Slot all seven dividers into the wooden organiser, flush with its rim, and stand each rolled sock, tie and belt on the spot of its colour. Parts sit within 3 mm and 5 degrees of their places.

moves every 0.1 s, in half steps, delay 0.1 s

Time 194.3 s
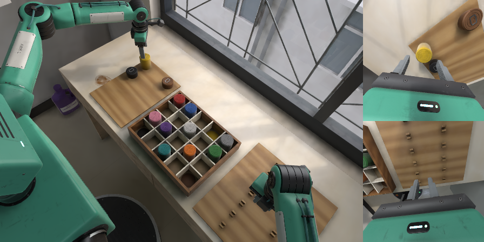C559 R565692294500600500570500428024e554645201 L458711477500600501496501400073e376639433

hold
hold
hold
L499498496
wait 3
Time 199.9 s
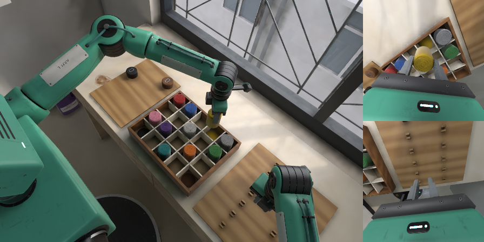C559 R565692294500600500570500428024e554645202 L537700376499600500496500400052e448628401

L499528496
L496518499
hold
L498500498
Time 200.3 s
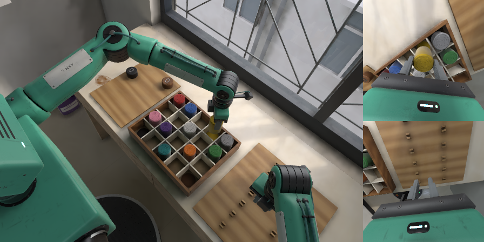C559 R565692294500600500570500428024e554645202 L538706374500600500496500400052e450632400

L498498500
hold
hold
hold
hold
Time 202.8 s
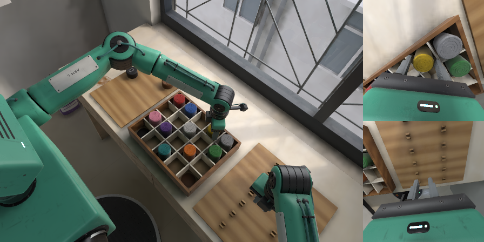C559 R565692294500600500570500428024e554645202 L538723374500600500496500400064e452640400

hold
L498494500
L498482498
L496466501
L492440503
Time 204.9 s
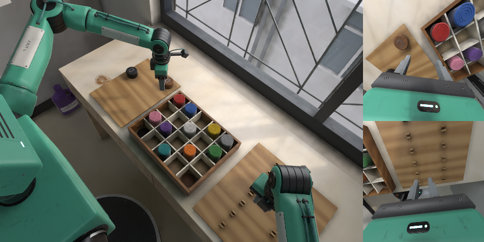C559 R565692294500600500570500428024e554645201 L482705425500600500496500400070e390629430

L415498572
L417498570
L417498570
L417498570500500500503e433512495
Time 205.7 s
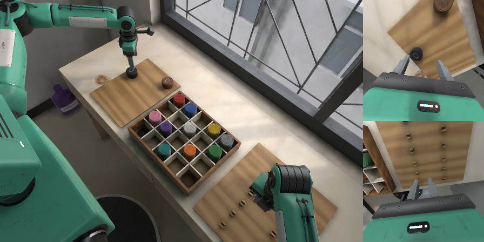C559 R564692294500600500570500428024e554645201 L448706456500600500496500400074e358634431

L478532517
L489528508502498500500
L496516503
L500506498
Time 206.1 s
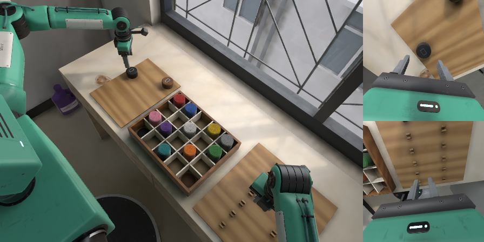C559 R565692294500600500570500428024e554645201 L442712462500600500496500400074e355637430

hold
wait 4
L500498498
hold
L500498498
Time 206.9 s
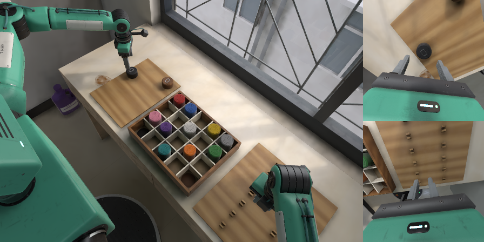C559 R565692294500600500570500428024e554645201 L442713462500600500497500400074e355638430

hold
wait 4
L498510498
L498524498
L498542498
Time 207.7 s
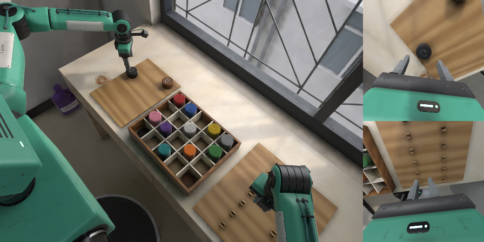C559 R565692294500600500570500428024e554645201 L442715462500600500497500400074e355638430

L498554498500502500500
L498554498e517514506
L498544498500500500492
L499530496
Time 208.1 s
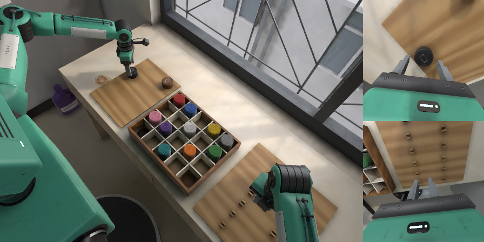C559 R565692294500600500570500428024e554645201 L442726462500600500496500400074e357641431

L499520496
hold
L498500500
hold
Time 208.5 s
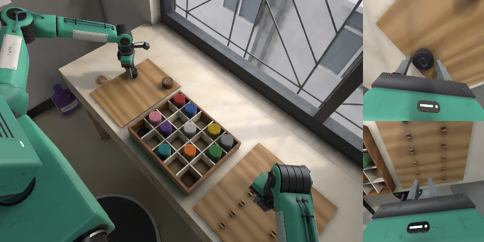C559 R565692294500600500570500428024e554645201 L442730461500600500496500400066e358643432

hold
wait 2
L500498498500500500460
L500498498500500500460
L498498498500500500460
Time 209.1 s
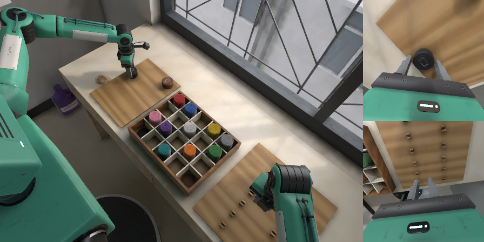C559 R565692294500600500570500428024e554645201 L442730461500600500496500400055e358643432

L498498498500500500490
L498498498500500500490
L500498498500500500490
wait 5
L498484498
L498464498
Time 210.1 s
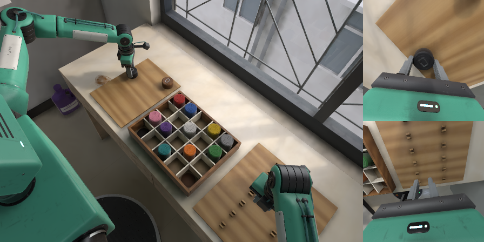C559 R565692294500600500570500428024e554645201 L442729461500600500496500400054e358643432

L500436498
L499412494e489470493
L505404477e491466493
L510412456e493468493
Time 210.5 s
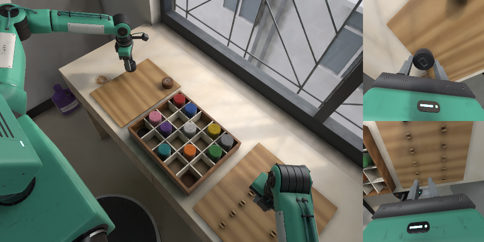C559 R565692294500600500570500428024e554645201 L442714460500600500496500400054e356639431

L518446427e499478496
L525478404e508484499
L527494393
L529498391
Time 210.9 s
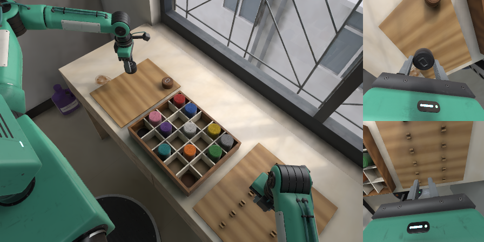C559 R565692294500600500570500428024e554645201 L446705444500600501496501400054e354634430

L529500391
L527500391e539486505
L527498391e545480504
L527498391e553478503
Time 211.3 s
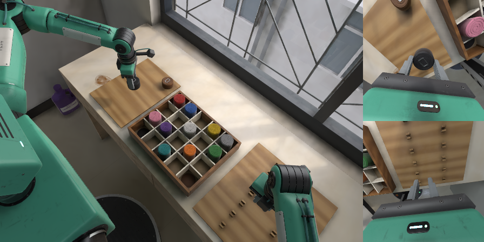C559 R565692294500600500570500428024e554645202 L452705420500600501496501400054e360632430

L529498393
L529498393
L526498395
L526500397
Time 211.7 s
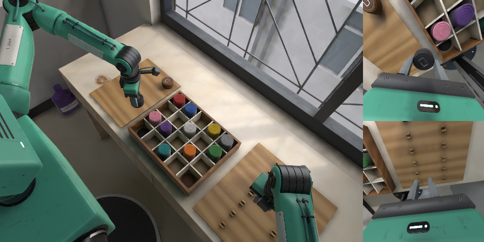C559 R565692294500600500570500428024e554645202 L458705397500600501496501400054e372627431

L522508410500500500500e580484493
L518518427e570492494
L511528452e550506497
L505536477e534516499
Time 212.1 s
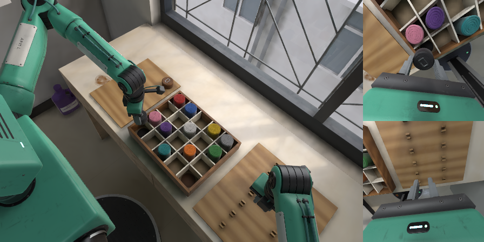C559 R565692294500600500570500428024e554645202 L463708378500600501496501400054e388624429

L499530492
L498518500
L496508501
hold
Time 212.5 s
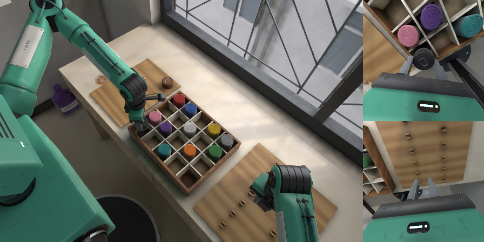C559 R565692294500600500570500428024e554645202 L464714377500600500496500400054e393627429

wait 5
L496498501
hold
hold
hold
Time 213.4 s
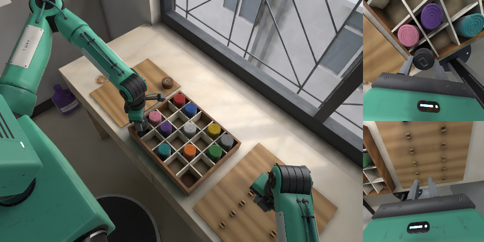C559 R565692294500600500570500428024e554645201 L463714377500600500496500400054e393627429

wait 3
L498508498496500501500
L500518498492500499500
L500526498490500499500
L498530498488500500500
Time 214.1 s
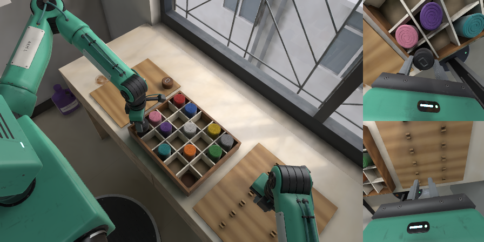C559 R565692294500600500570500428024e554645201 L464717377500600496496496400054e392629430

L497524496490500499500
L498514498494500499500
L498510498
L498510498
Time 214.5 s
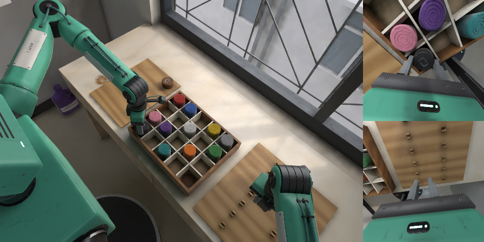C559 R565692294500600500570500428024e554645201 L464722376500600490496490401054e391634431

L498508502502500500500
L499504506
L497502505504500501500
L496504503508500501500
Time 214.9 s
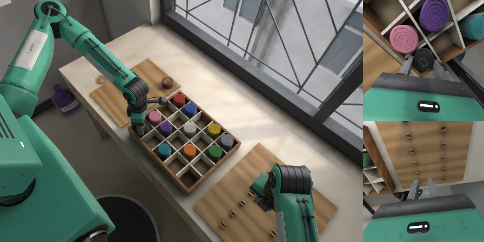C559 R565692294500600500570500428024e554645201 L464723377500600491496491400054e391635432

L498506500508500499500e516490496
L498506500508500499500
L498506498508500499500
L498504498508500499500
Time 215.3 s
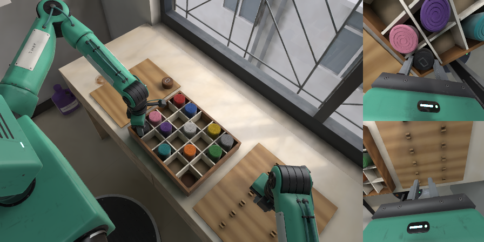C559 R565692294500600500570500428024e554645201 L464725377500600498496498400054e394633431

hold
hold
hold
hold
hold
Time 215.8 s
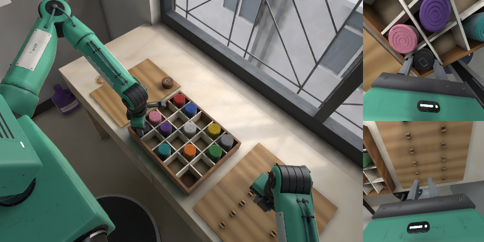C559 R565692294500600500570500428024e554645202 L464725377501600500496500400054e396633430

hold
L498504498
L496512499
L496516501
L496518501
L496514499
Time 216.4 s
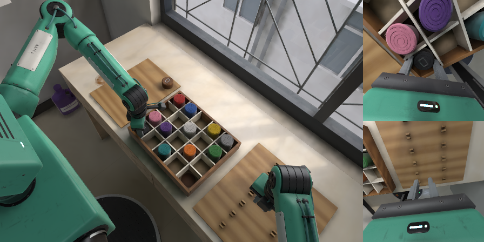C559 R565692294500600500570500428024e554645201 L463728377501600500496500400054e397635431

L496508499
L498502500
L498502500500500500510
L498500500500500500503
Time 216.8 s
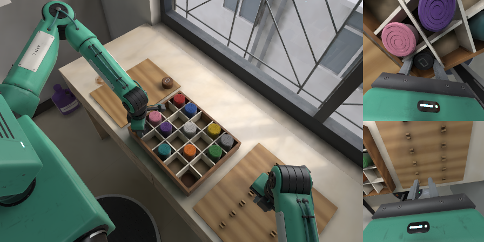C559 R565692294500600500570500428024e554645201 L463730377501600500496500400054e397636431

hold
hold
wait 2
L498488500
L498476500
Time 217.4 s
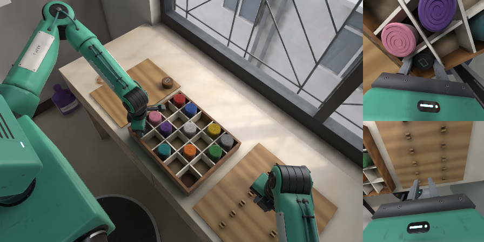C559 R565692294500600500570500428024e554645201 L463730377500600500496500400056e397636431

L496464501
L496460499
L496450499
L498436500e485464494
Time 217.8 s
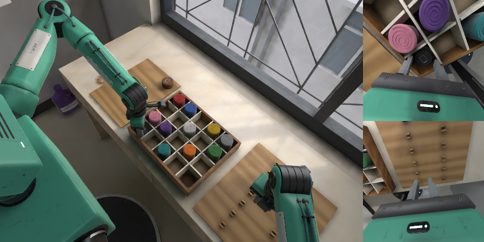C559 R565692294500600500570500428024e554645201 L463724377501600500496500400057e395633430

L502424512500504500500e479458493
L506424525500508500503e473466494
L512444541500520500500e475484497
L515472550500532500500e480500503
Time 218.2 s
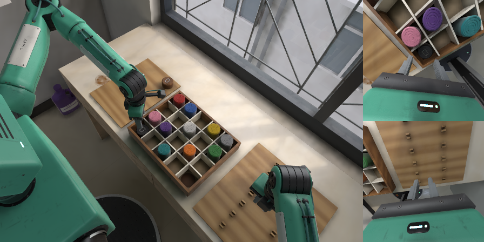C559 R565692294500600500570500428024e554645201 L464709379501600500493500400060e390625429

L518490554500536500500e488508504
L518498556500536500500e493512505
L516500554500536500500e495514505
L515498552500538500503e495514505
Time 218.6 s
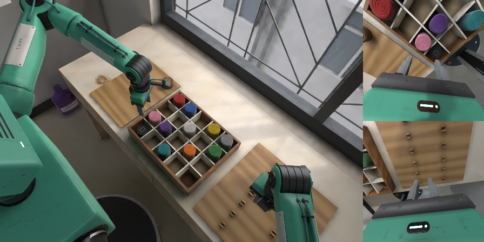C559 R565692294500600500570500428024e554645202 L468705391500600500468500405060e386626430

L515500550502538500500e500510502
L515498552502536500500
L515498550500536500500
L513498549500536500503
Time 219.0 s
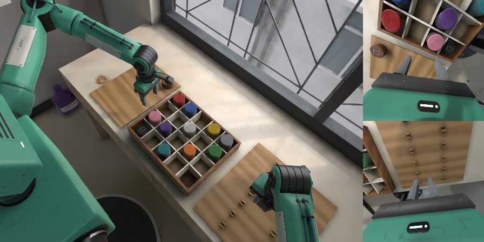C559 R565692294500600500570500428024e554645201 L472705403500600500443500418063e386628431

L513500551502538498500
L515498550502538498500
L515498550500538500500e512506500
L517498550500536500503
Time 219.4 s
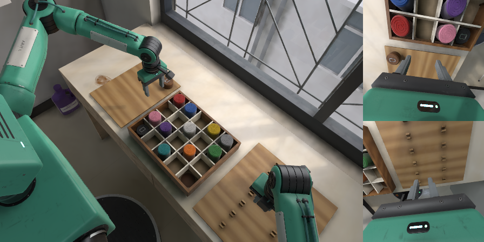C559 R565692294500600500570500428024e554645201 L476705414500600500422500437066e386631431

L517498550502536500500
L515498550502538500500
L513498553500538500500
L515498552500536498503
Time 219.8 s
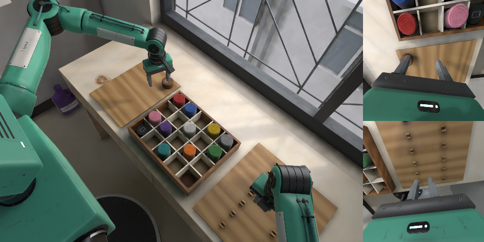C559 R565692294500600500570500428024e554645201 L480705425500600500408500461069e388633431

L518498554502536498500e520506499
L515500552502536500500e526506498
L515504550502536500500e526510498
L513512547500532500500
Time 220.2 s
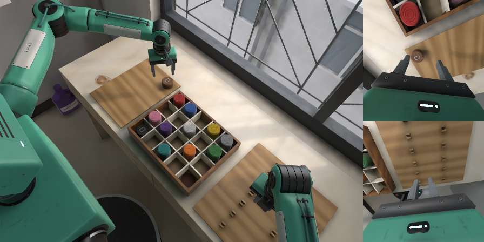C559 R565692294500600500570500428024e554645201 L484705437500600500401500488072e392635431

L509522535500518500500
L505530522502506500500
L501526510502502498500
L500516502
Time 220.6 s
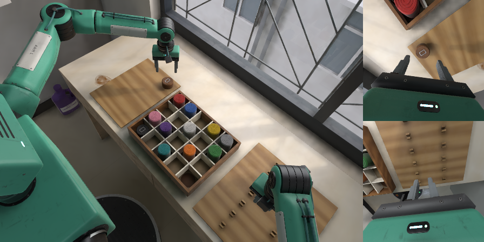C559 R565692294500600500570500428024e554645201 L487710445499600500400499503072e396638431

L498508500
hold
hold
hold
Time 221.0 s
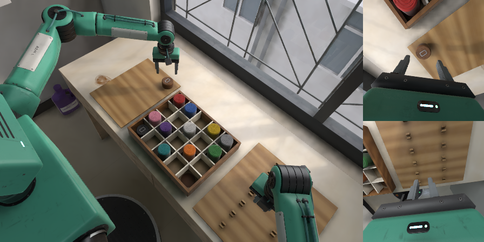C559 R565692294500600500570500428024e554645201 L487713445500600500400500504072e396640432

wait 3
L498510498
L498524498
L498542498
L500554498e516522500
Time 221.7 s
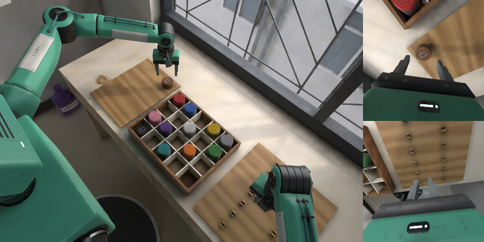C559 R565692294500600500570500428024e554645201 L487716445500600500400500504072e396641432

L499554496
L497546496500500500494
L498532498
L498520500
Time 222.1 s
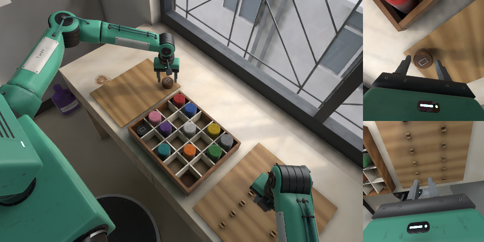C559 R565692294500600500570500428024e554645201 L487728444500600500400500504066e398646432

hold
hold
hold
hold
L498498500500500500460
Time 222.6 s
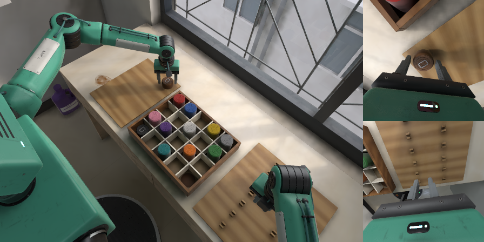C559 R565692294500600500570500428024e554645201 L487730445500600500400500504066e398647432

L498498500500500500460
L498500498500500500460
L498500498500500500490
L498500498500500500490
L498500498500500500490
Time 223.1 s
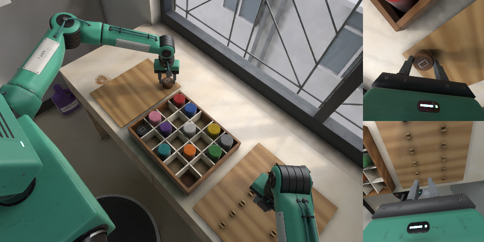C559 R565692294500600500570500428024e554645201 L487730444500600500400500504054e398647432

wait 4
L498484500
L498466500
L500436500e500472498
L499414494e497458496
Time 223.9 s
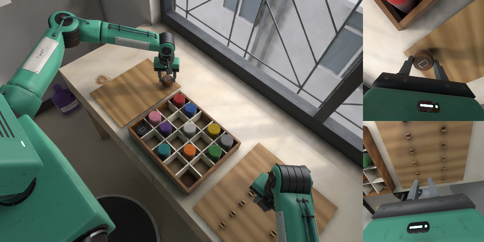C559 R565692294500600500570500428024e554645201 L487725445500600500400500504054e398646432

L503404477e495454495
L506412457e501460494
L514444425e509470493
L521478404e523484493
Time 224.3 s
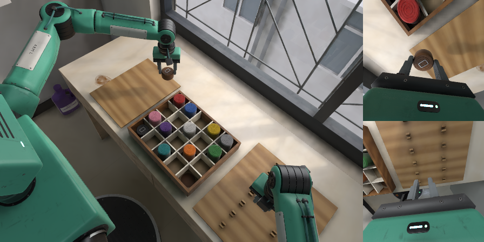C559 R565692294500600500570500428024e554645201 L489706438500600500400500504054e396636431

L521494394e531490492
L521498394e535492491
L521498392e541492488
L519498394e546492485
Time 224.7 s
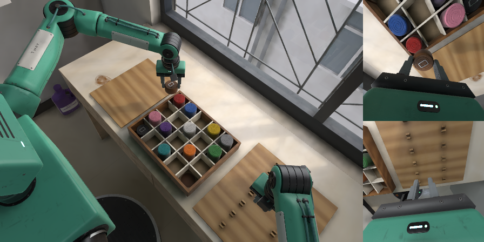C559 R565692294500600500570500428024e554645201 L494705415500600500400500504054e401633429

L519498394e550492483
L521498392e556492480
L521500392e557492478
L521498394e563494473
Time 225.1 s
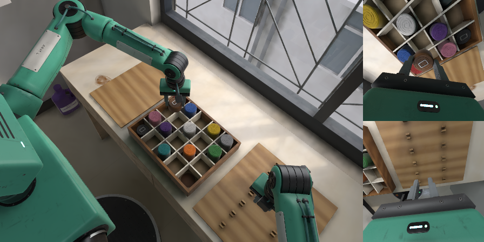C559 R565692294500600500570500428024e554645201 L498705391500600500400500504054e411630425

L521498394e566494468
L519498394500500500500e568494464
L519498394e569496460
L521498392e569494456
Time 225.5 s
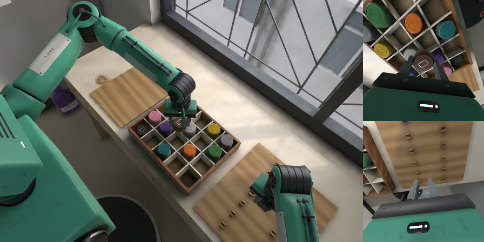C559 R565692294500600500570500428024e554645201 L503705368500600500400500504054e425628419

L520498396
L519498394
L521498394
L520500400e564500440
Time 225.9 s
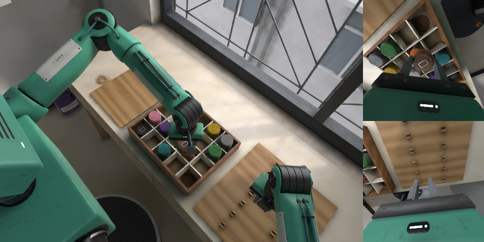C559 R565692294500600500570500428024e554645202 L508705344500600500400500504054e440627408

L516508411e557502444
L512516430e546510453
L508528454e534520469
L503536479e522522483
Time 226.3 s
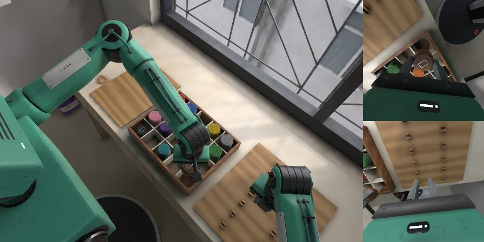C559 R565692294500600500570500428024e554645202 L511708326500600500400500504054e452628396

L499530494e511520494
L496518499
L496506501
hold
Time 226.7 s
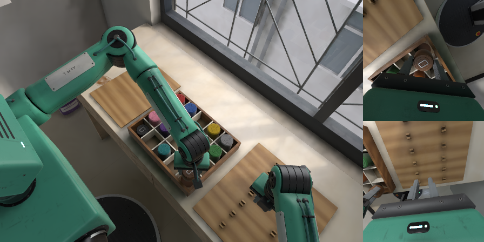C559 R565692294500600500570500428024e554645202 L512714325500600500400500504054e455631394

hold
L498498500
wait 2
L496506501501500504500
L496518501501500506500
